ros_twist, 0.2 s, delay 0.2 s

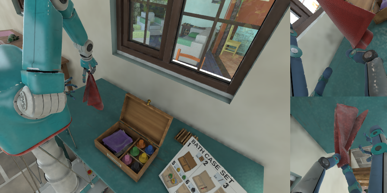R 377 0 362, 26 29 -92, -39 90 18, 0, tips 0 -3 125, 76 0 122, 0 10 125, -75 0 122. L 334 165 175, 63 -77 -9, -77 -63 -1, 40, tips 0 27 123, 94 0 111, 0 -27 123, -94 0 111. Base. Camera -80 -699 811, 67 42 -61, 59 -80 10

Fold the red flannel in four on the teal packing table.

right_twist: {linear: {x: -0.002, y: 0.002, z: 0.001}, angular: {x: 0.00, y: 0.00, z: -0.02}}
right_gripper: {position: 0.000}
right_thumb: {thumb_x: 0.000, thumb_y: 0.000, thumb_z: 0.000}
right_index: {index_x: 0.000, index_y: 0.000, index_z: 0.000}
right_middle: {middle_x: 0.000, middle_y: 0.000, middle_z: 0.000}
right_ring: {ring_x: 0.000, ring_y: 0.000, ring_z: 0.000}
left_twist: {linear: {x: 0.004, y: -0.003, z: 0.001}, angular: {x: -0.02, y: -0.01, z: -0.04}}
left_gripper: {position: 0.040}
left_thumb: {thumb_x: 0.000, thumb_y: 0.000, thumb_z: 0.000}
left_index: {index_x: 0.000, index_y: 0.000, index_z: 0.000}
left_middle: {middle_x: 0.000, middle_y: 0.000, middle_z: 0.000}
left_ring: {ring_x: 0.000, ring_y: 0.000, ring_z: 0.000}
cmd_vel: {linear: {x: 0.000, y: 0.000}, angular: {z: 0.00}}
